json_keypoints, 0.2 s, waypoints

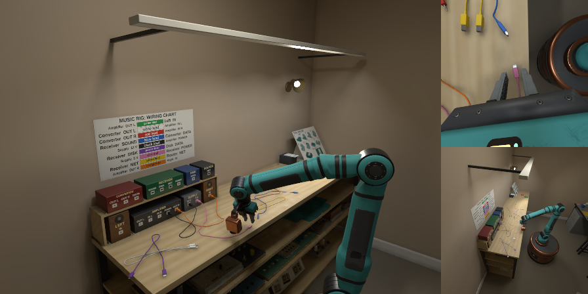R 510 2 48, 0 -42 -91, -100 -1 0, 29. Camera -100 1122 733, 55 -80 -24, -82 -57 -1
{"arm": {"points": [509.4, 52.3, 156.6, 534.4, 1.8, 47.9, 485.5, 1.3, 47.8]}}

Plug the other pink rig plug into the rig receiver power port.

{"arm": {"points": [509.3, 52.2, 153.1, 534.3, 1.7, 44.3, 485.4, 1.3, 44.3]}}
